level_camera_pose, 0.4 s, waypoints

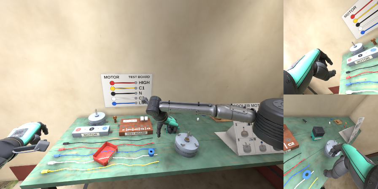R 124 386 425, -5 100 3, 87 3 48, 56, tips 15 11 125, 24 83 126, 6 81 126, -10 41 66, -22 39 60. L -419 337 342, -19 82 53, 28 57 -77, 9, tips 15 -29 125, 15 -63 125, 6 -44 74, -10 -40 66, -21 -39 60. Base. Camera 1367, 0 37 93, 100 -1 0
R531597356495600503587503548056t500500500i500500500m500500500r500500500l500500500 L395584336481582553528557423009t500500500i500500500m500500500r500500500l500500500 B500500500

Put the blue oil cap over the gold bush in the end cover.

R515620357500600500571500571056t500500499m500501500 Lm500500499
